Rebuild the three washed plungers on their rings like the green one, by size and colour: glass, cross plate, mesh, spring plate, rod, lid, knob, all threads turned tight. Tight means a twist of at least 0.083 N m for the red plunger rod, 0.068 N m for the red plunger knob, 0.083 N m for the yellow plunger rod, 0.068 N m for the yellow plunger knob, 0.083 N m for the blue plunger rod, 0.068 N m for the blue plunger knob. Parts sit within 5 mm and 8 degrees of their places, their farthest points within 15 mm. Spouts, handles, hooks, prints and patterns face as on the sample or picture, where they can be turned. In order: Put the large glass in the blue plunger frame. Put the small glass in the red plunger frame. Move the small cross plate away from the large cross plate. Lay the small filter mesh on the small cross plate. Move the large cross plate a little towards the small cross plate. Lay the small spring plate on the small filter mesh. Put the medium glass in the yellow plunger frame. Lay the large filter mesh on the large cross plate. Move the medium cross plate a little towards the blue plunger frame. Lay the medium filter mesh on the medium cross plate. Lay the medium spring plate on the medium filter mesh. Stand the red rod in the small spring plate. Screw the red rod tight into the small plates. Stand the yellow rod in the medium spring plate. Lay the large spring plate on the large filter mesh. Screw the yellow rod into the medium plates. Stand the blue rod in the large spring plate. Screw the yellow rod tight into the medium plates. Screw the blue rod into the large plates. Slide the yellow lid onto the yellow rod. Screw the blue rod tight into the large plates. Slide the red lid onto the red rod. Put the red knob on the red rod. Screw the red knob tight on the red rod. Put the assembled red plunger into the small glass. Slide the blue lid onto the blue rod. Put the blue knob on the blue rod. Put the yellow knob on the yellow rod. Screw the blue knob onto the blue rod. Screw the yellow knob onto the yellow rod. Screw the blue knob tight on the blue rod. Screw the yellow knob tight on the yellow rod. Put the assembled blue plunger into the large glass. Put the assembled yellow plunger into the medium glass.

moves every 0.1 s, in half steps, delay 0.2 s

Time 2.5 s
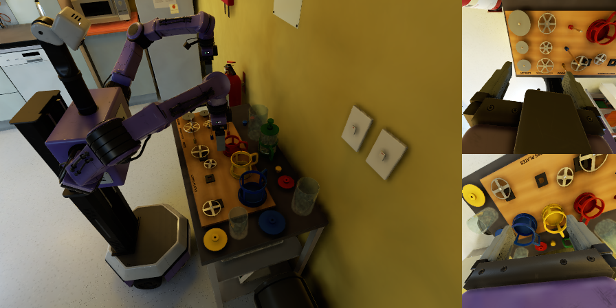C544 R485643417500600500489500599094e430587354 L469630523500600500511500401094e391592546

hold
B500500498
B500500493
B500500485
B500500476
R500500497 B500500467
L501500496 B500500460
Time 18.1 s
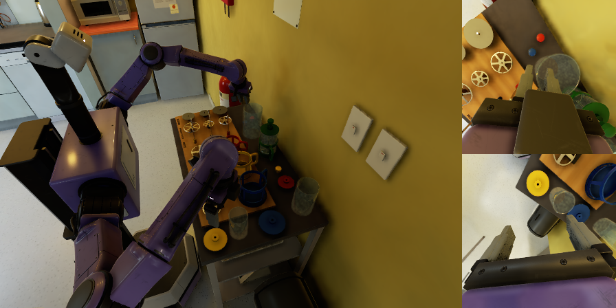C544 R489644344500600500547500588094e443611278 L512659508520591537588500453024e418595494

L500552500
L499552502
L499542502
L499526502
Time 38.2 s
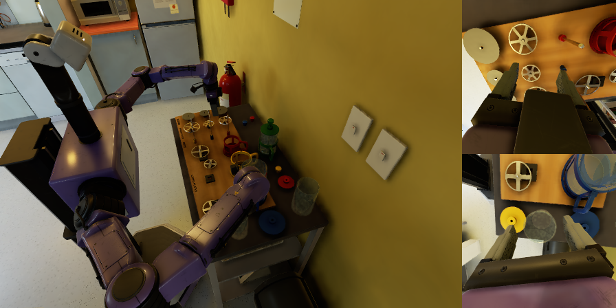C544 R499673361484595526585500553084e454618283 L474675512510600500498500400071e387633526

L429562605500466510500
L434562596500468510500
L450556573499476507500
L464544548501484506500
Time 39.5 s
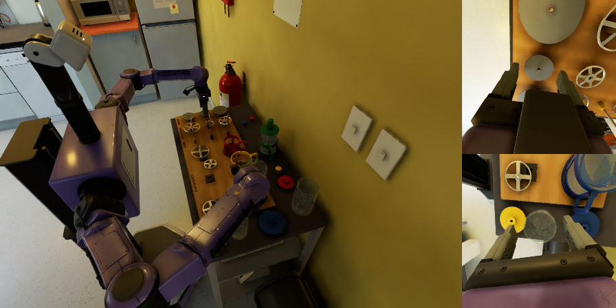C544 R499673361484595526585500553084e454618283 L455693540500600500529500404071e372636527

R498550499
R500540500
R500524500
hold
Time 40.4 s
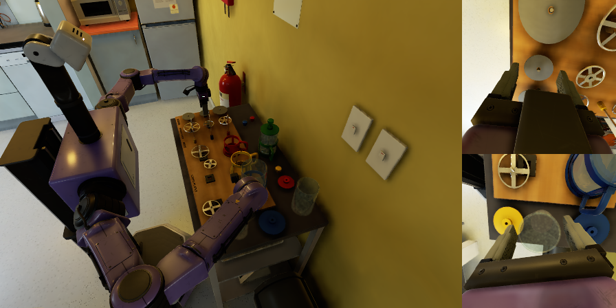C544 R499683361483595526585500553084e455621283 L455693540500600500529500404071e372636527

hold
hold
R500500500500500500493
R500500500500500500504
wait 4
R499488502
R498472506
R491446524500504500500
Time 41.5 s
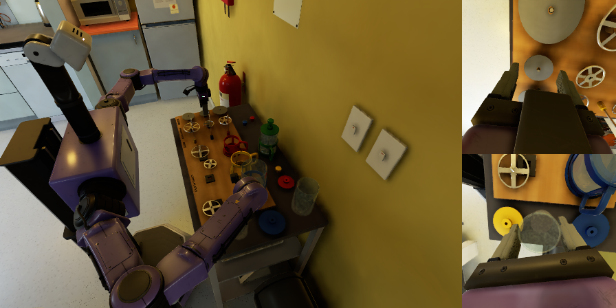C544 R499683361484595526585500553067e455621283 L455693540500600500529500404071e372636527

R485426547500508500500
R474418577500512500500
R467424602500514500500
R466432616500516500500
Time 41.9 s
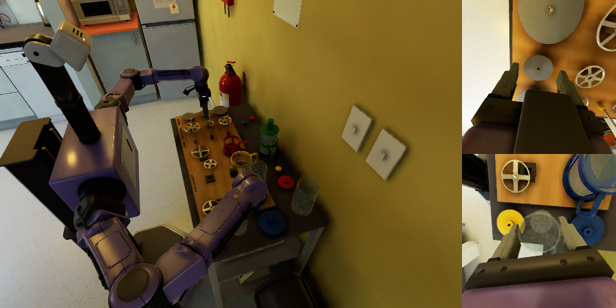C544 R498677364484595526586500552067e455618284 L455693540500600500529500404071e372636527

R467438625502518501500
R472442628502520501500
R475446631503520500500
R481448633501520498500
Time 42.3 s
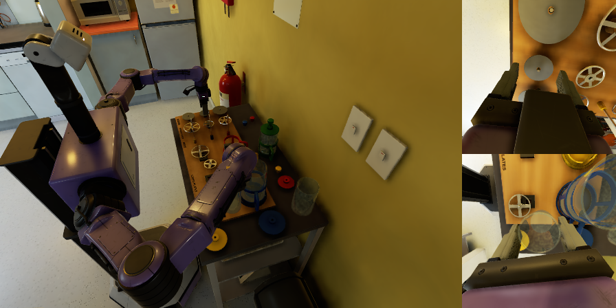C544 R493665381486595527590500545067e460611292 L455693540500600500529500404071e372636527

R484452636501520498500
R488454637500520500500
R494460639503520500500
R499468640503520500500
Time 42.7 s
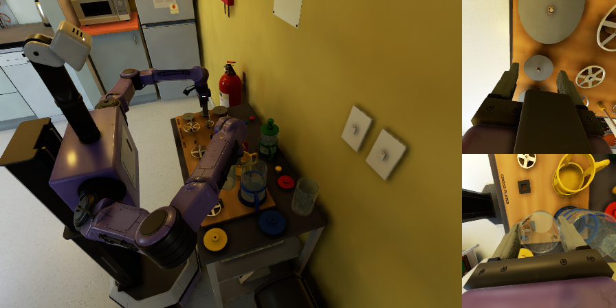C544 R489657401489595529594500534067e466604307 L455693540500600500529500404071e372636527

R505478642503520500500
R512486642501522498500
R516494643501522498500
R522502643501522498500
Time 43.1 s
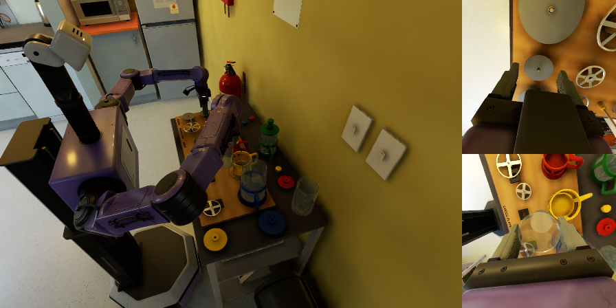C544 R488652423492595530597500524067e470599326 L455693540500600500529500404071e372636527

R524508640501520498500
R529522631501520498500
R529532618501518498500
R524538588501514498500
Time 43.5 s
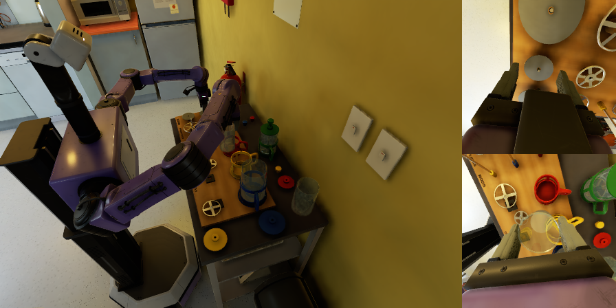C544 R490651446496595530599500513067e470600349 L455693540500600500529500404071e372636527

R519534559
R512522530
R508510512501502498500
hold
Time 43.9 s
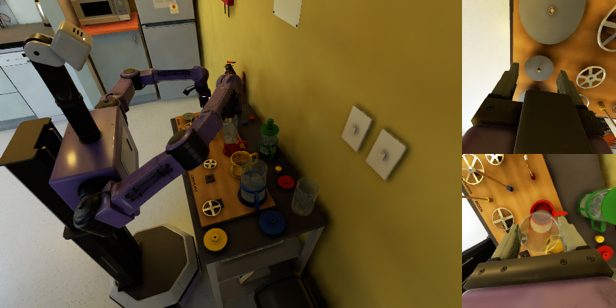C544 R494657462498595530600500505067e467606366 L455693540500600500529500404071e372636527

hold
hold
R499506507
R499512514
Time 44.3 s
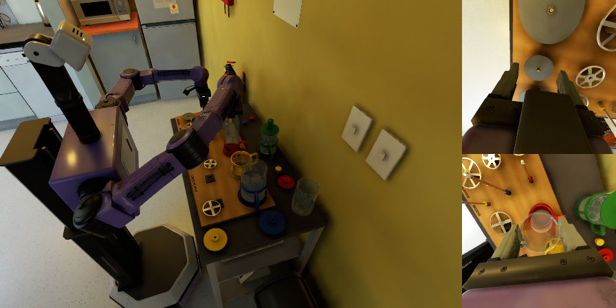C544 R495658464499595531600500504067e467607368 L455693540500600500529500404071e372636527

R499520517
R499524514
R499528507
R500528503
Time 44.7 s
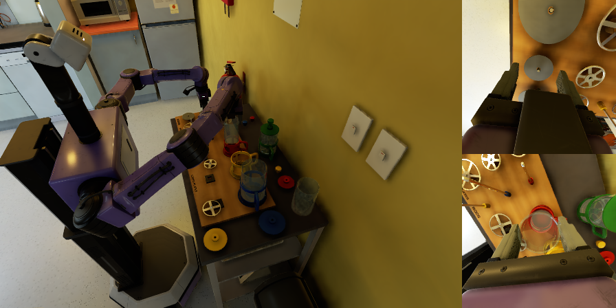C544 R495660466499595531600500504067e467608370 L455693540500600500529500404071e372636527

R500528500
R500526500
R500520500
hold
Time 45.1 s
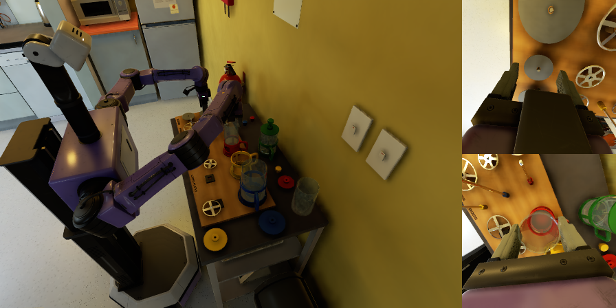C544 R494664467499595531600500504067e467611371 L455693540500600500529500404071e372636527

hold
hold
hold
R501512498
R501524498
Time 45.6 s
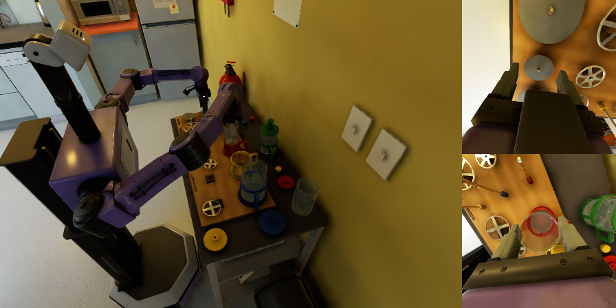C544 R494666467499595531600500504067e467611371 L455693540500600500529500404071e372636527

R501540498
R501550498
R501552498
R500548500
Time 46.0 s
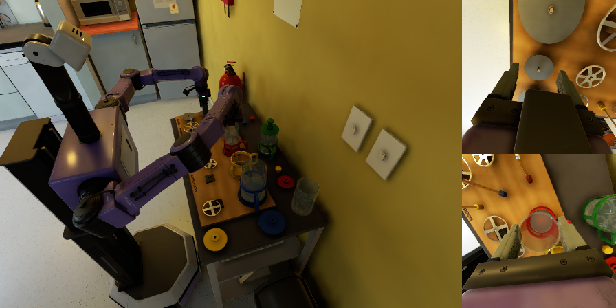C544 R495670467499595531600500504067e468613370 L455693540500600500529500404071e372636527

R500540500
R500530500
R500520500
hold
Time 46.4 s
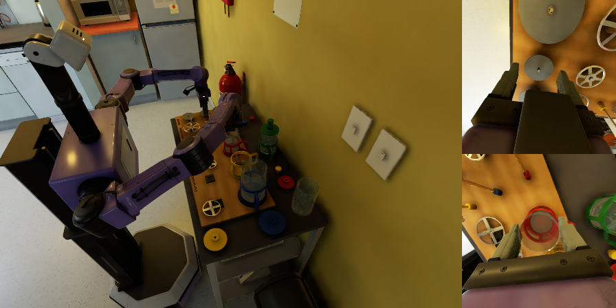C544 R495677467499595531600500504067e469616370 L455693540500600500529500404071e372636527

hold
hold
R500504500500504500500
R500500500500508500500
R501500498500516500500
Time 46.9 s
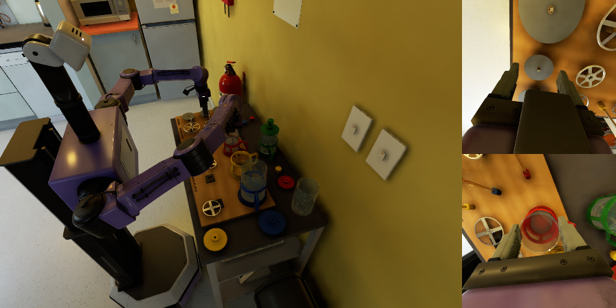C544 R495678467499595531600500504067e470617370 L455693540500600500529500404071e372636527

R503498500500524500500
R503498500500528500500
R500498500500530500500
R500498500500528500500
